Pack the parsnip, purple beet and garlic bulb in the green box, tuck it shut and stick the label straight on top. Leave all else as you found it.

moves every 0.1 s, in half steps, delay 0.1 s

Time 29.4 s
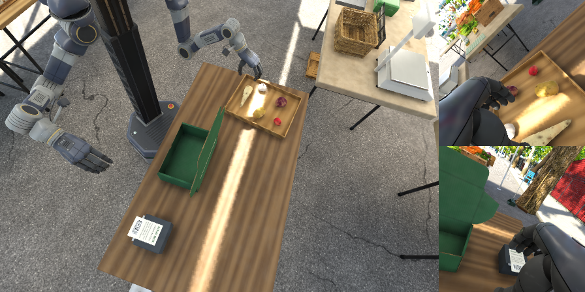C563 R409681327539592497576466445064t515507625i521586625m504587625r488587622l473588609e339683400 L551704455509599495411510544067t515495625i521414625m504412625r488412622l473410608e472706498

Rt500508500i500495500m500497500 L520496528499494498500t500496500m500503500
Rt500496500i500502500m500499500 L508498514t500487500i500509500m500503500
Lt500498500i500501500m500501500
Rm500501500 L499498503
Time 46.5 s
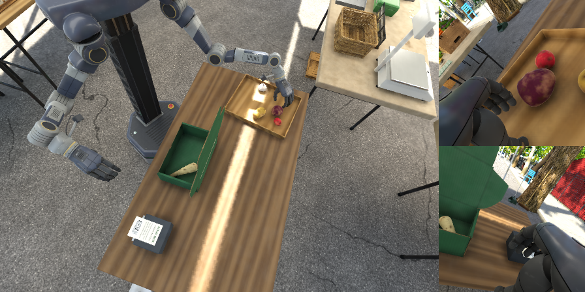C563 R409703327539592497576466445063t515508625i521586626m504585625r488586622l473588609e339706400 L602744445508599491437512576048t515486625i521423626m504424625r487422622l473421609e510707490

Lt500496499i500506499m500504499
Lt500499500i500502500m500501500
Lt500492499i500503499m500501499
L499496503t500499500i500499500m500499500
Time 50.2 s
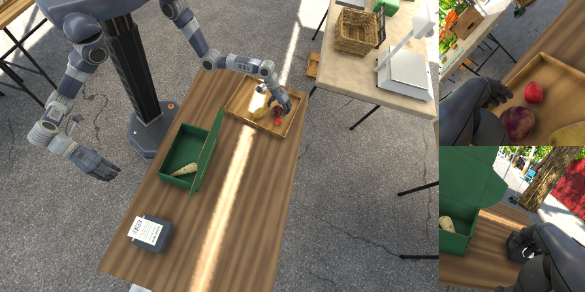C563 R409703327539592497576466445063t515508625i521586626m504585625r488586622l473588609e339706400 L594740429510599493422512561081t515501624i521405626m504405626r487404622l473406608e502710483

L499516503
hold
hold
Lt500495500i500504500m500504500r500504500l500505501
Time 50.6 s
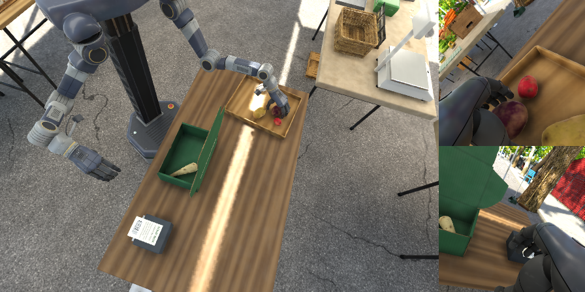C563 R409703327539592497576466445063t515508625i521586626m504585625r488586622l473588609e339706400 L594744429510599493422512561080t515501624i521406625m504406626r487405622l473408608e502711484

Lt500487500i500512500m500511500r500512500l500513501
Li500512500m500512500r500512500
Lt500488500i500512500m500512500r500512500
Lt500495500l499498499
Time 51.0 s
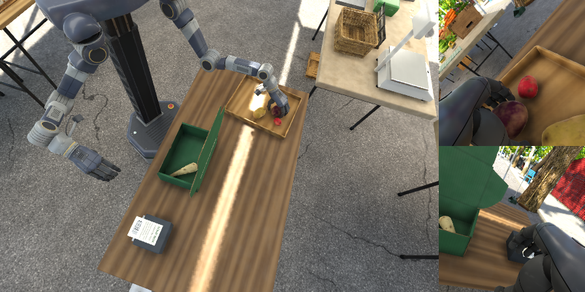C563 R409703327539592497576466445063t515508625i521586626m504585625r488586622l473588609e339706400 L594744429510599493422512561060t515491624i521416625m504415626r487415622l473421610e502711484

Lt500496500i500502500m500501499r500506500l499500500
Lt500491499i499504499m500502499r500505500l500502500
Lt500486498i499506499m500503499r500503500
Lm500504499
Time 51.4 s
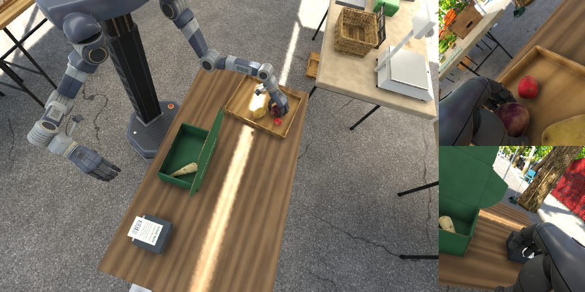C563 R409703327539592497576466445063t515508625i521586626m504585625r488586622l473588609e339706400 L594744429510599493422512561049t516485624i521422625m504419625r487422622l472421609e502711484

L499496503t500487498i500507499m501507499r501503499l500503500
L499492503
L501482502t499487498
L500470500i500506500
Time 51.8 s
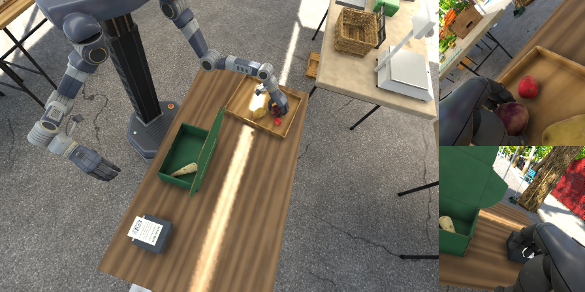C563 R409703327539592497576466445063t515508625i521586626m504585625r488586622l473588609e339706400 L594744429510599493422512561046t516483624i521424625m504421625r488423621l473425609e502711484

L498454501
L499440503
L499444503
L499460503
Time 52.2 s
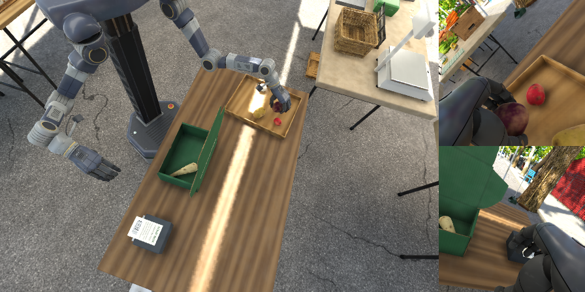C563 R409703327539592497576466445063t515508625i521586626m504585625r488586622l473588609e339706400 L594735429510599493422512561046t516484624i521424625m504421625r488423621l473425609e503709483

L498480501
hold
hold
L499498503
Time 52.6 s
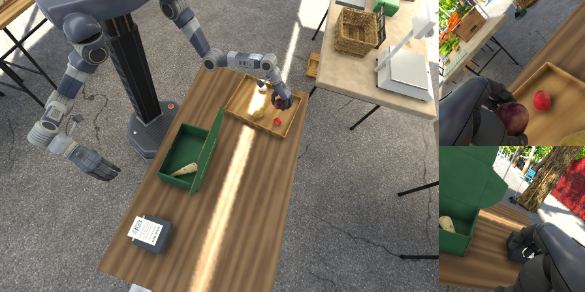C563 R409703327539592497576466445063t515508625i521586626m504585625r488586622l473588609e339706400 L594729429510599493422512561046t516484624i521424625m504421625r488423621l473425609e505708482

L497498502
L488494500
L476490499500502500500
L456482497499506498500
L436476492500508500500
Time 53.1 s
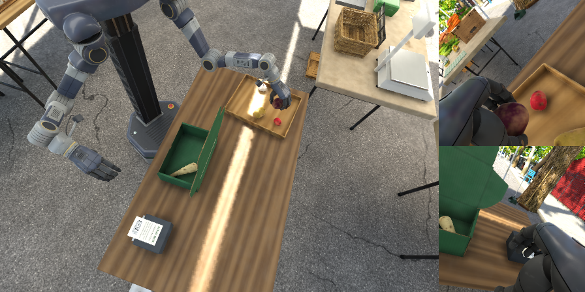C563 R409703327538592497576466445063t515508625i521586626m504585625r488586622l473588609e339706400 L590728428510599493423512562046t516484624i521424625m504421625r488423621l473425609e503709482

L420468488500510500500
L410464487500512500500
L403468487501514502500
L403470487499512503500
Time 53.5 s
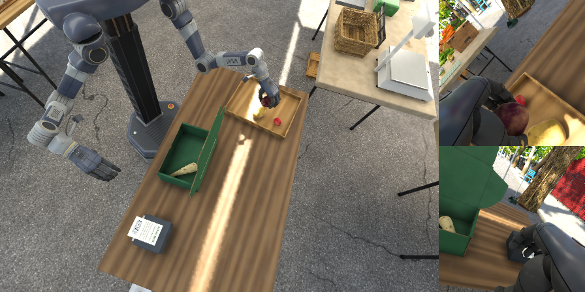C563 R409703327539592497576466445063t515508625i521586626m504585625r488586622l473588609e339706400 L572721426510599492428513568046t516484624i521425625m504421625r488423621l473425609e496715483

L403476487499512503500
L403482487501514502500
L400488486500514500500
L397492486500512500500
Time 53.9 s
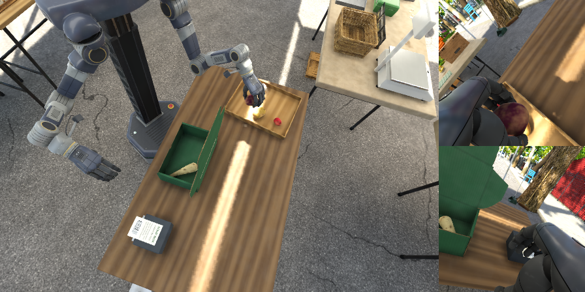C563 R409703327539592497576466445063t515508625i521586626m504585625r488586622l473588609e339706400 L550717423509599491435513575046t516484624i521425625m504421625r488423621l473425609e488720484

L398494487501512502500
L400494486501512502500
L400496486501512502500
L400496486501514502500
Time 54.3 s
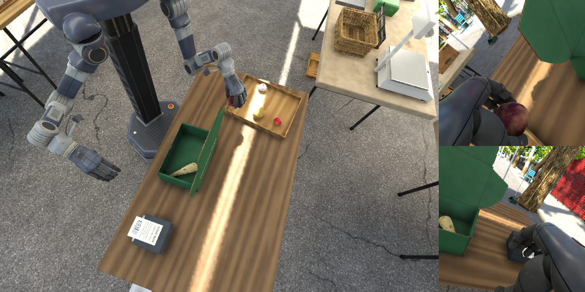C563 R409703327539592497576466445063t515508625i521586626m504585625r488586622l473588609e339706400 L528715419508599490442512581046t516484624i521425625m504421625r488423621l473425609e480724487

L402494485498514501500
L404494481498514501500
L413496469501514502500
L422498457501516502500
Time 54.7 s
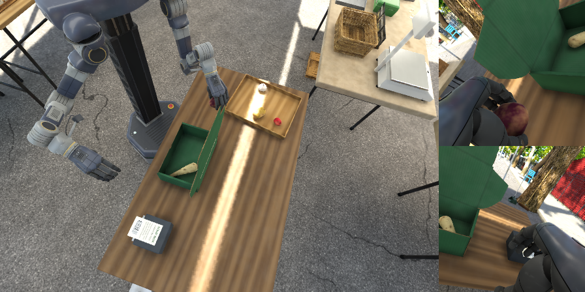C563 R409703327539592497576466445063t515508625i521586626m504585625r488586622l473588609e339706400 L506715415506599489451513586046t516484624i521425625m504421625r488423621l473425609e473727489

L435498439500518500500
L442500425500518500500
L448502419500520500500
L450500415498522501500
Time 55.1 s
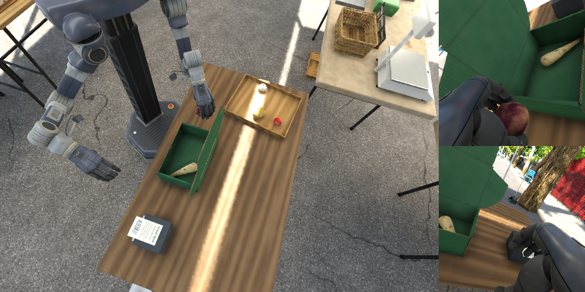C563 R409703327538592497576466445063t515508625i521586626m504585625r488586622l473588609e339706400 L491715401505599490463511592046t516484624i521425625m504421625r488423621l473425609e473725483

L452500414498520501500
L453504416498520501500
L459514422498518501500
L463526429497514499500
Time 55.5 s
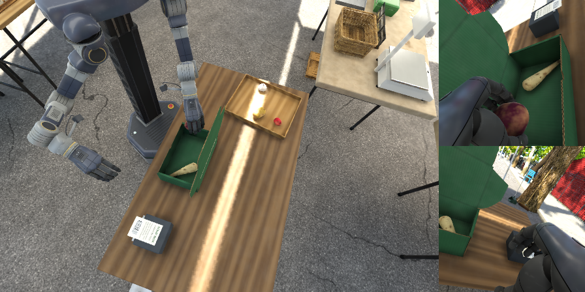C563 R409703327539592497576466445063t515508625i521586626m504585625r488586622l473588609e339706400 L480716381503599489478511597046t516484624i521425625m504421625r488423621l473425609e474719472

L471544438497508499500
L480558449498504501500
L486568462
L492572472
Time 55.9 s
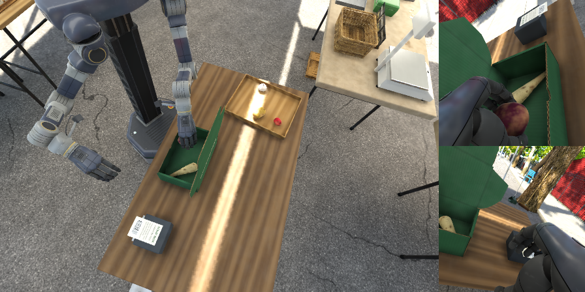C563 R409703327539592497576466445063t515508625i521586626m504585625r488586622l473588609e339706400 L474727368502599489483511598046t516484624i521425625m504421625r488423621l473425609e473717468

L495568484
L499556494
L500544500
L501532502
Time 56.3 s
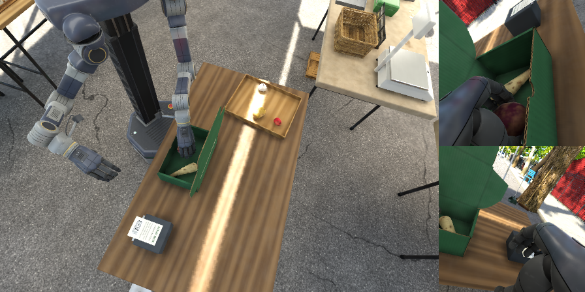C563 R409703327539592497576466445063t515508625i521586626m504585625r488586622l473588609e339706400 L473741364502599489483512598046t516484624i521425625m504421625r488423621l473425609e471718469

L501518502
L502510503t499490499i500504499m500504500r500502500
Lt500496500i500501500m500501500r500501500
Lt500501500i500499500m500499500r500499500l500499500
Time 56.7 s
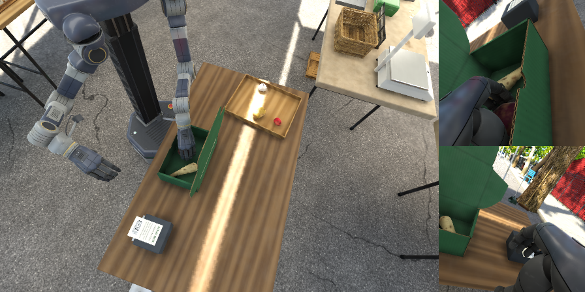C563 R409703327539592497576466445063t515508625i521586626m504585625r488586622l473588609e339706400 L473745364502599488483512598046t516484624i521424625m504420625r488423621l473425609e471719471

Lt500502500i500498500m500498500r500498500l500497500
Lt500503500i500497500m500497500r500496500l500496500
Lt500504500i500496500m500496500r500495500l500495500
Lt500508500i500490500m500492500r500491500l500487500
Lt499507500m500495500r500493500
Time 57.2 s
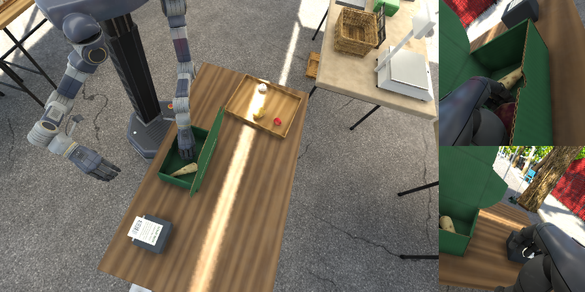C563 R409703327539592497576466445063t515508625i521586626m504585625r488586622l473588609e339706400 L473745364502599488483512598053t516487624i522421625m504417626r487419621l472421609e471719471

hold
hold
hold
hold
L499490503
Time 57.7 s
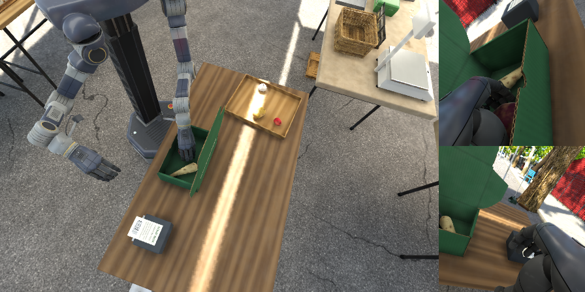C563 R409703327539592497576466445063t515508625i521586626m504585625r488586622l473588609e339706400 L473745364502599488483512598067t515494624i522412625m504412626r487412621l473411609e471719471

L499478503
L500462504
L501448506
L505432516
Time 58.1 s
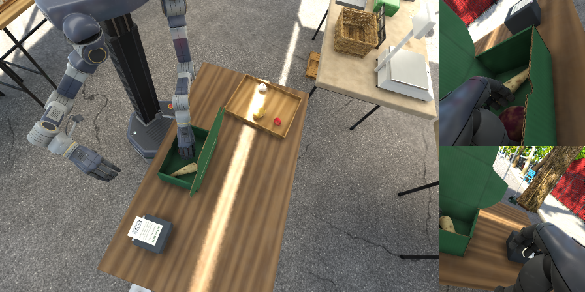C563 R409703327539592497576466445063t515508625i521586626m504585625r488586622l473588609e339706400 L473739365502599488483512598067t515494624i522412625m504412626r487412621l473412609e471719470

L507422526t500501500i499499500m500499500r500499500l500498499
L513422541
L518426552500498500500t500502500i500498500m500498500r500498500l500496499
L528442565500494500500
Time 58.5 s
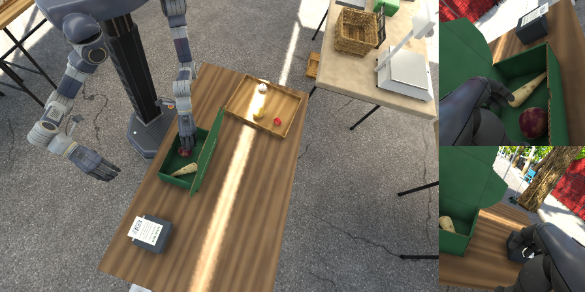C563 R409703327539592497576466445063t515508625i521586626m504585625r488586622l473588609e339706400 L476723371502599488483512598068t515495624i521412625m504411626r487411621l473413610e473717468

L534460575502490499500t500502500i500498500m500498500r500498500l499495498
L541478583502486499500
L544490588500484500500t500502500i500498500m500498500r500498500l499497499
L548496590500482500500
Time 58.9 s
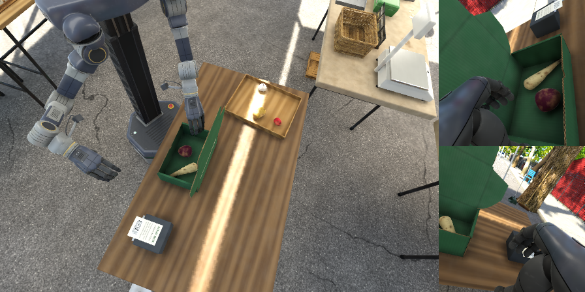C563 R409703327539592497576466445063t515508625i521586626m504585625r488586622l473588609e339706400 L484715387504599488475513596072t515497625i521410625m504409626r487409621l473410609e474720474

L551498591501482502500t500502500i500498500r500498500l499496499
L551498591503482501500t500501500m500499500
L553500590502482499500
L559502584502484499500
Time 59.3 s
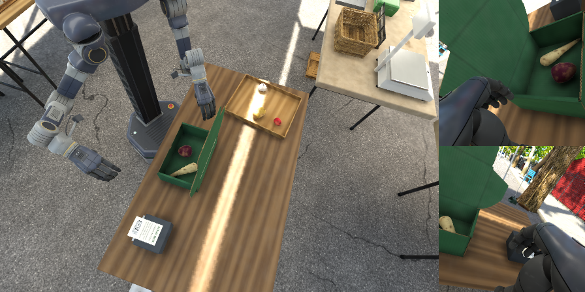C563 R409703327539592497576466445063t515508625i521586626m504585625r488586622l473588609e339706400 L495714407505599488462512592076t515499625i521408625m504408626r487407622l472406608e473725484

L564504578500484500500
L572508571500486500500
L578510565500486500500
L581510563502486499500
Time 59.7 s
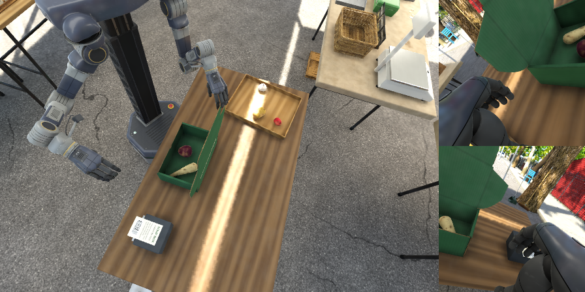C563 R409703327539592497576466445063t515508625i521586626m504585625r488586622l473588609e339706400 L510716423506599489452513587076t515499625i521408625m504408626r487407622l472406608e472728493

L580512561502486499500
L580512561500488500500
L581512563500488500500
L583510562500486500500
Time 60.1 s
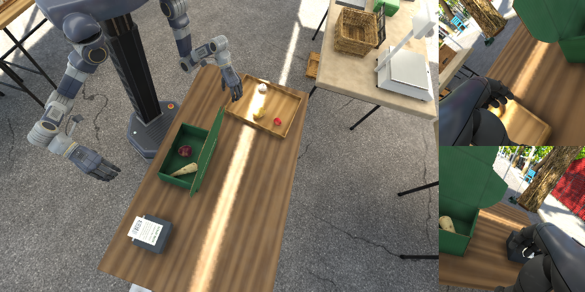C563 R409703327539592497576466445063t515508625i521586626m504585625r488586622l473588609e339706400 L529718436507599490443512581076t515499625i521408625m504408626r487407622l472406608e473728496

L582510560500486500500
L580510561500486500500
L580512561500486500500
L580512561500488500500
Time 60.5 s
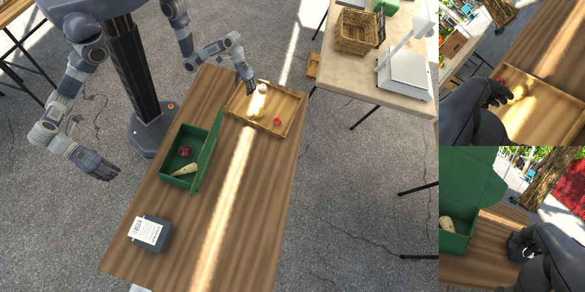C563 R409703327539592497576466445063t515508625i521586626m504585625r488586622l473588609e339706400 L547721449507599491435512575076t515499625i521408625m504408626r487407622l472406608e477727496

L581510563501488497500
L580510561501486497500
L579512560500486500500
L571510555500488500500
